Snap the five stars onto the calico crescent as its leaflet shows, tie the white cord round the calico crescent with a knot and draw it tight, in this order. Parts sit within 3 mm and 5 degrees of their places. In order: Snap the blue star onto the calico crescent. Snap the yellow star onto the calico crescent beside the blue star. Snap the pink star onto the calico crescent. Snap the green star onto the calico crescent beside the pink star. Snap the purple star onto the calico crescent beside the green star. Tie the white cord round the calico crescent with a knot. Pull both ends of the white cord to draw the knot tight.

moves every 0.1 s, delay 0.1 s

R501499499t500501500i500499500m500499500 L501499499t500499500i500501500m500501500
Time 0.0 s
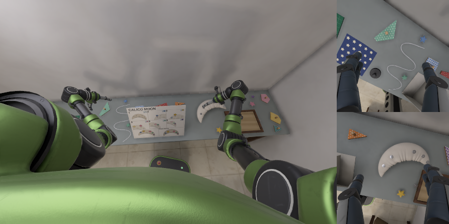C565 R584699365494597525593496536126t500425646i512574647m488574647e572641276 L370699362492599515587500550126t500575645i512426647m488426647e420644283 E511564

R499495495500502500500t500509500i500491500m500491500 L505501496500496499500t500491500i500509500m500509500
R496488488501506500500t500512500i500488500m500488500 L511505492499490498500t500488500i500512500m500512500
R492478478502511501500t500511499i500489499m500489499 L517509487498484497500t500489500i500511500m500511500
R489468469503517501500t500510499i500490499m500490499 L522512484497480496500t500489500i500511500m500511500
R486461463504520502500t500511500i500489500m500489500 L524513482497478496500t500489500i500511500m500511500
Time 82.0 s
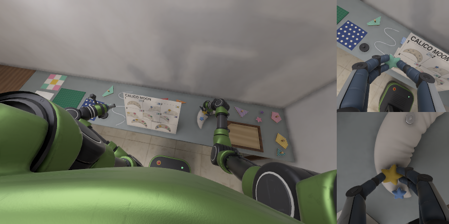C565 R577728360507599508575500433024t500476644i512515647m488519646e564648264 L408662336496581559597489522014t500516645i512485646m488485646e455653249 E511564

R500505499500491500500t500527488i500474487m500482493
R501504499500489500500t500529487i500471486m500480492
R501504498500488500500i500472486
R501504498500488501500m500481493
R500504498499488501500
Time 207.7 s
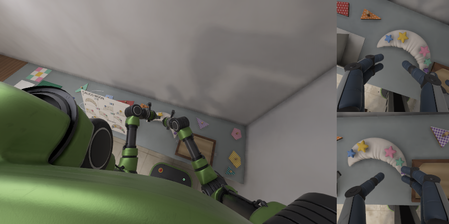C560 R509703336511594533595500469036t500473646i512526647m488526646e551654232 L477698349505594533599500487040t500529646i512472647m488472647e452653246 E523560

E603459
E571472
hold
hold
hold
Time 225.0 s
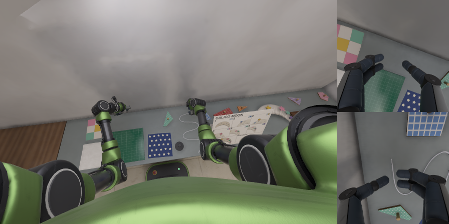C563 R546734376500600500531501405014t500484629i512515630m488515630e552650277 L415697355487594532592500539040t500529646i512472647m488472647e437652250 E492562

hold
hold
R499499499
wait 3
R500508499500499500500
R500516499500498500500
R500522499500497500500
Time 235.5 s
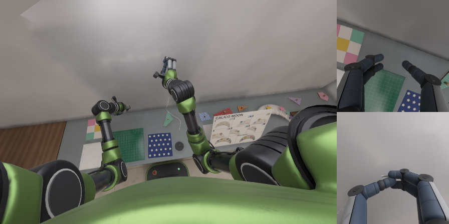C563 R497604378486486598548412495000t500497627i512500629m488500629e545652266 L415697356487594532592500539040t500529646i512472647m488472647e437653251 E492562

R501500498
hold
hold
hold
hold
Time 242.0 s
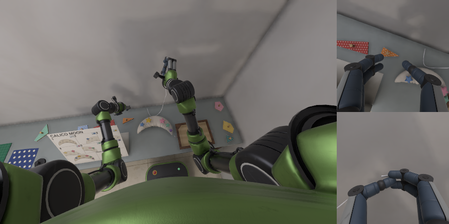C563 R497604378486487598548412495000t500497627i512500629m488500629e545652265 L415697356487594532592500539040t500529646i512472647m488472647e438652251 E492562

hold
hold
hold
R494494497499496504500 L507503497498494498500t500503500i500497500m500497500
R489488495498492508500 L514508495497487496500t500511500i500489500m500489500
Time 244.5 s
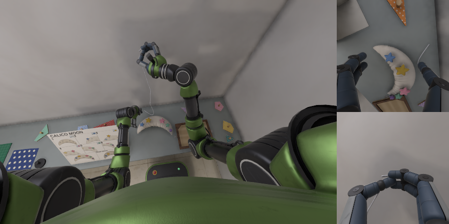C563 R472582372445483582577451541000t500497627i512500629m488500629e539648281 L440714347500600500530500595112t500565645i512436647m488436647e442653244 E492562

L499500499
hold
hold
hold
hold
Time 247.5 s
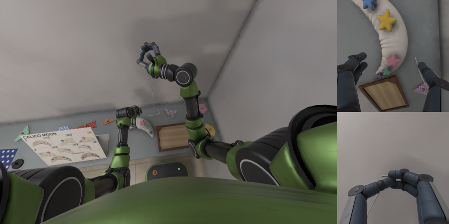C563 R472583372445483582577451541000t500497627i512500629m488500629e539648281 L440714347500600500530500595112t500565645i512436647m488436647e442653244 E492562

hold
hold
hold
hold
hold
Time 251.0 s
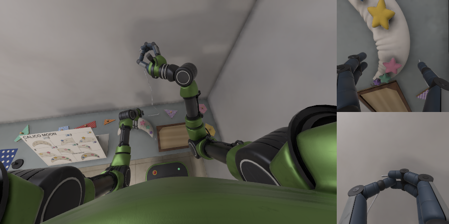C563 R472583372445483582577451541000t500497627i512500629m488500629e539648281 L441725347500600500532500595112t500565645i512436647m488436647e442653246 E492562

L501533499
L500530499
L500524499
L500516499
hold
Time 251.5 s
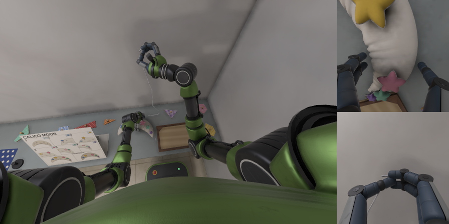C563 R472582372445483582577451541000t500497627i512500629m488500629e539648281 L441738347500600500532500595112t500565645i512436647m488436647e442653249 E492562

hold
hold
hold
Lt500494500i500505500m500505500
hold
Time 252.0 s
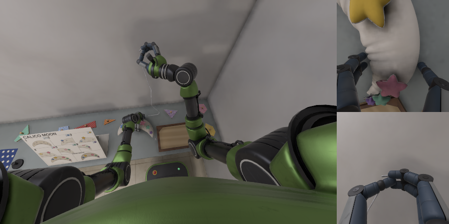C563 R472582372445483582577451541000t500497627i512500629m488500629e539648281 L441739347500600500532500595111t500565645i512436647m488436647e442653250 E492562

Lt500495500i500505500m500505500
Lt500494500i500505500m500505500
Lt500494500i500505500m500505500
Lt500494500i500505500m500505500
Lt500494500i500505500m500505500
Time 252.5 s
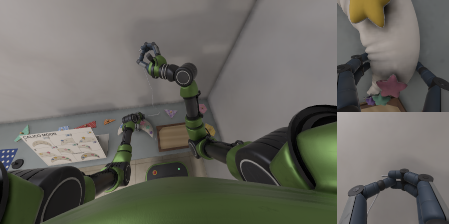C563 R472583372445483582577451541000t500497627i512500629m488500629e539648281 L441739347500600500532500595093t500555645i512444646m488444647e442653250 E492562

Lt500500501i500506500m500505500
Lt500501500i500501500m500505500
Lm500505500
Lm500501500
Lt500491501i500508501m500505501
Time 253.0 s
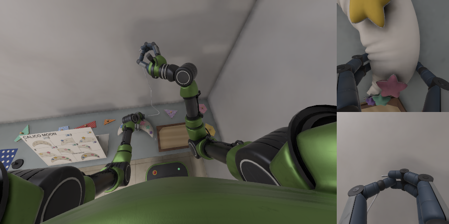C563 R472582372445483582577451541000t500497627i512500629m488500629e539648281 L441739347500600500532500595090t500555645i512446646m488450646e442653250 E492562

Lt500481500i500515500m500513500
Lt500472498i500522500m500521499
Lt500474498
Lt500474497i500523499m500522498
Lt500474498
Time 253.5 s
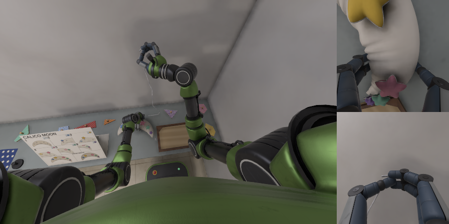C563 R472583372445483582577451541000t500497627i512500629m488500629e539648281 L441739347500600500532500595085t500551645i512448646m488450647e442653250 E492562

Lm500523498
hold
hold
hold
hold
L501498499
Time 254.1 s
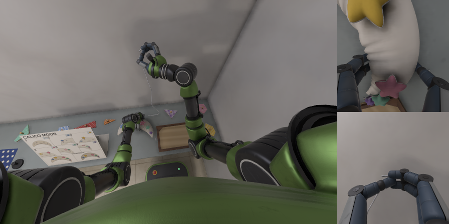C563 R472582372445483582577451541000t500497627i512500629m488500629e539648281 L441739347500600500532500595084t500551645i512448646m488450647e442653250 E492562

hold
hold
hold
L500489500
L500478500
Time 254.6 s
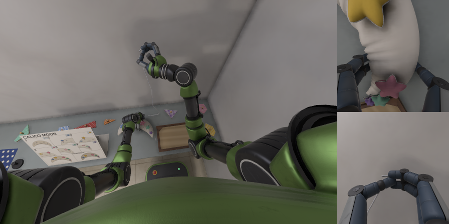C563 R472582372445483582577451541000t500497627i512500629m488500629e539648281 L441739347500600500532500595084t500551645i512448646m488450647e442653250 E492562

L500467500
L500460499
L500455500
L499450501
L498443502
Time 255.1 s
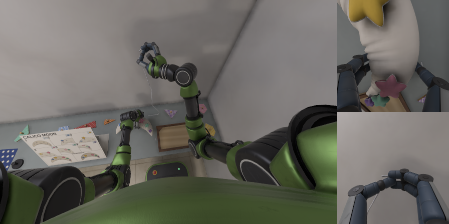C563 R472582372445483582577451541000t500497627i512500629m488500629e539648281 L441727347500600500532500595084t500551645i512448646m488450647e442653246 E492562

L497437503
L497432504
L497430505
L497429505
L496429505
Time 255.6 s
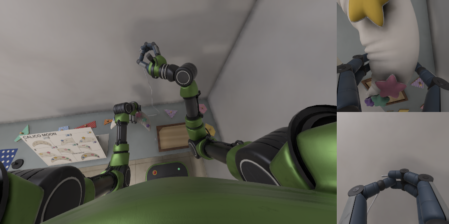C563 R472583372445483582577451541000t500497627i512500629m488500629e539648281 L440702349500600500532499595084t500551645i512448646m488450647e442653246 E492562

L492430505
L486432503
L474438501500500501500
L462446499
L448460496501500501500
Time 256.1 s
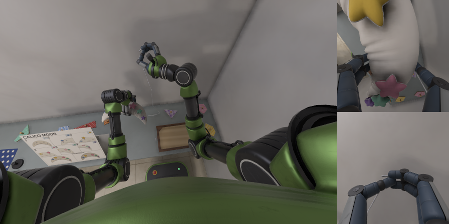C563 R472583372445483582577451541000t500497627i512500629m488500629e539648281 L436674351500600501532499595084t500551645i512448646m488450647e440652255 E492562

L438472493
L431483491501500501500
L429490490
L428493490501500502500
L428494490
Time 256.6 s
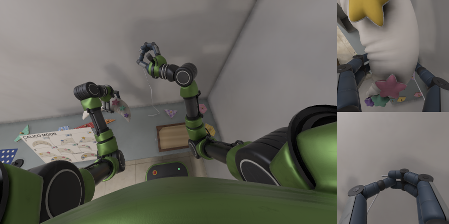C563 R472582372445483582577451541000t500497627i512500629m488500629e539648281 L411663349500600502533498595084t500551645i512448646m488450647e433650261 E492562

L428495490501500502500
L429495490501500502500
L429495490501500502500
L429494489501500502500
L428494489
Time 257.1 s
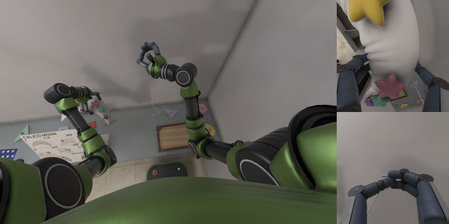C563 R472583372445483582577451541000t500497627i512500629m488500629e539648281 L382661345498600504533497594084t500551645i512448646m488450647e422647265 E492562

L429494489502500502500
L429494490
L429494490
L431493490501500502500
L435494490501500502500
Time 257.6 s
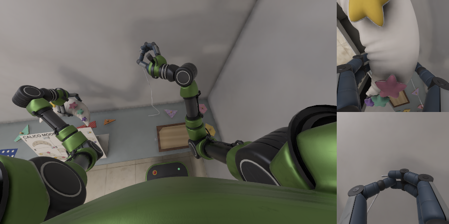C563 R472582372445483582577451541000t500497627i512500629m488500629e540648281 L352660342497600505533496594084t500551645i512448646m488450647e407640269 E492562

L447495492
L460495493501499502500
L477496496
hold
hold
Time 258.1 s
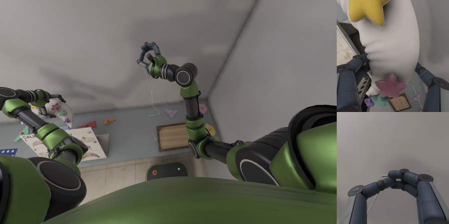C563 R472583372445483582577451541000t500497627i512500629m488500629e540648281 L331658339495600507533495594084t500551645i512448646m488450647e395632271 E492562

hold
hold
hold
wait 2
L503498499
hold
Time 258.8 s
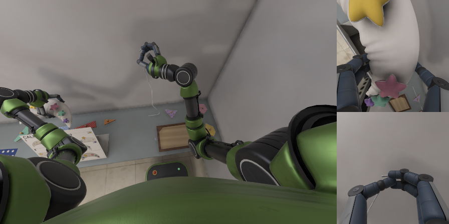C563 R472583372445483582577451541000t500497627i512500629m488500629e540648281 L330658339495600507532495595084t500551645i512448646m488450647e394632271 E492562

hold
hold
hold
R496501492499498500500
R490503485497496500500
R485505477495495500500
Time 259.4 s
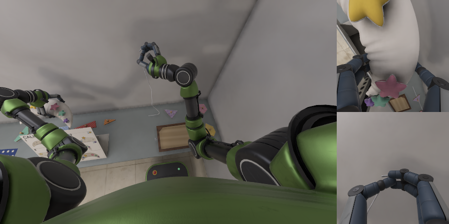C563 R472583371445483582577451542000t500497627i512500629m488500629e540648281 L331658339495600507532495595084t500551645i512448646m488450647e395632271 E492562

R482506474494494500500 L501498498
R480508474494493500500
R478510475494493500500
R476514477493493500500
R474518480493493500500
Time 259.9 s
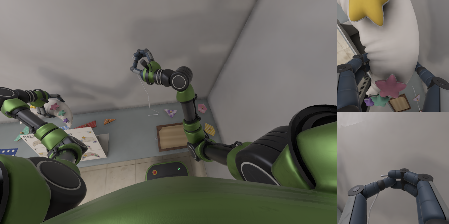C563 R464586362438489578573455551000t500497627i512500629m488500629e539649278 L331658339495600507532495595084t500551645i512448646m488450647e395632271 E492562

R472523483492493501500
R471526486492494501500
R471528488492494500500
R470529489492494500500
R470529489492494500500
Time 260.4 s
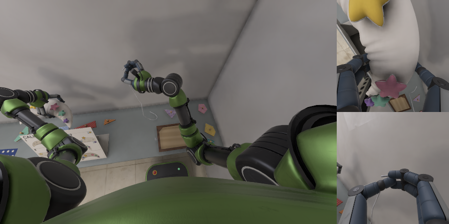C563 R452595356432497573568461562000t500497627i512500629m488500629e537650274 L331658339495600507532495595084t500551645i512448646m488450647e395632271 E492562

R470529489492494500500
R471529488492494500500
R471529487492494499500
R471528484491494499500
R472527482491494499500
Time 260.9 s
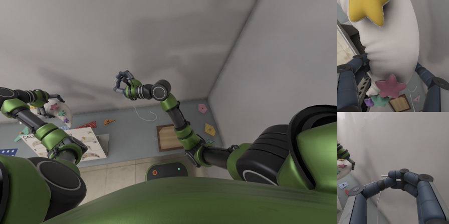C563 R439608351426505567562469572000t500498627i512500629m488500629e536650272 L331658339495600507532495595084t500551645i512448646m488450647e395632271 E492562

R473526480491494499500
R474525478491495498500
R474525476490495497500
R474524474490495497500
R475523474490494497500
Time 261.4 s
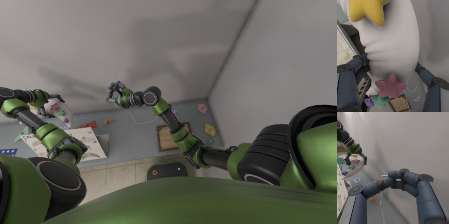C563 R427619344421516560556477580000t500498627i512500629m488500629e534650271 L331658339495600507532495595084t500551645i512448646m488450647e395632271 E492562

R475523473490494497500
R477522473490494497500
R478524472490495496500
R480525472490495496500
R482527471490495496500
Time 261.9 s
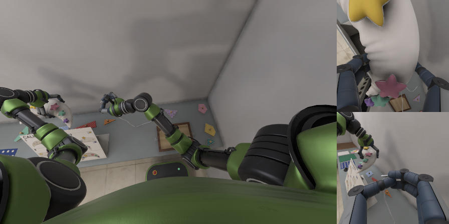C563 R416629333418527551549486586000t500498627i512500629m488500629e531649270 L331658339495600507532495595084t500551645i512448646m488450647e395632271 E492562

R485528471490496495500
R488529470491496495500
R492531470491496494500
R495531470492496494500
R498532470492497493500
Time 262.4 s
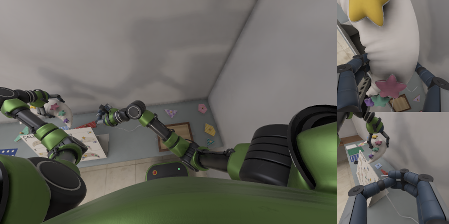C563 R410641321418539542543495590000t500498627i512500629m488500629e530649268 L331658339495600507532495595084t500551645i512448646m488450647e395632271 E492562

R499532470492497493500
R500533471492498493500
R501533471492497493500
R503533471492497493500
R504532470493497493500
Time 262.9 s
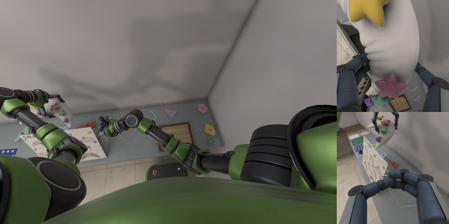C563 R408655309421551533540502592000t500498627i512500629m488500629e532650264 L331658339495600507532495595084t500551645i512448646m488450647e395632271 E492562

R507532470493498493500
R510531470493498492500
R514529470493498493500
R517527470494498493500
R521526470494498493500
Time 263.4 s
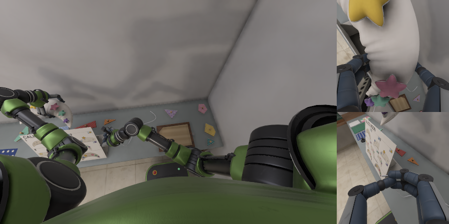C563 R411669298426562525537507593000t500498627i512500629m488500629e535652261 L331658339495600507532495595084t500551645i512448646m488450647e395632271 E492562

R523524471495498493500
R525524471495499493500
R525523472495499493500
R523520474495499494500
R520516479496499495500
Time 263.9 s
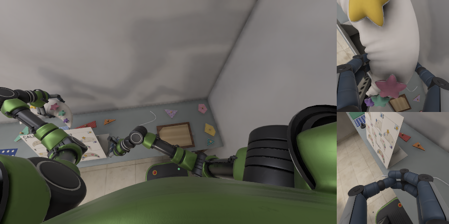C563 R420679286432571519536510593000t500498627i512500629m488500629e543653256 L331658339495600507532495595084t500551645i512448646m488450647e395632271 E492562

R513510486
hold
hold
hold
hold
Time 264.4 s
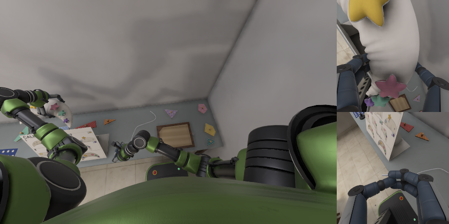C563 R425684280435574516536512593000t500498627i512500629m488500629e547654254 L331658339495600507532495595084t500551645i512448646m488450647e395632271 E492562

R502500499
hold
hold
hold
hold
